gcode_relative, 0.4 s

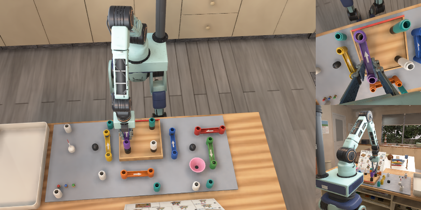R 464 -67 113, 1 0 -100, -1 100 0, 23. Base. Camera 1231 16 1541, -55 5 -83, 7 100 1

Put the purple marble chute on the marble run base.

G91 G1 X0.6 Y0.9 Z-9.1 A0.0 B0.0 C0.0 S0.0
